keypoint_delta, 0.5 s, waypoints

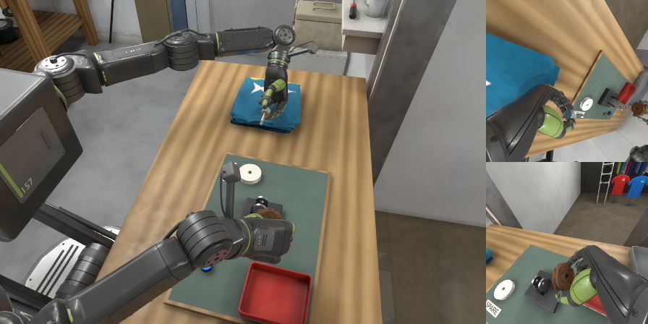R 53 607 389, 0 76 65, 98 12 -14, 35, tips 15 13 124, 15 82 125, 6 45 63, -10 42 57, -22 42 51. L 72 638 778, -49 7 -87, -32 -94 10, 15, tips 15 -32 124, 23 -62 125, 6 -62 124, -10 -43 56, -22 -42 51. Base. Camera 742, 1 74 67, 100 -1 0

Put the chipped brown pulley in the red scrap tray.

R512498506516564353488550373t501522496i502477496m500500500r499501499l501499501 L500499500504513499495487501t502484495i499509497m500509496r500500500l501500500 B500500500
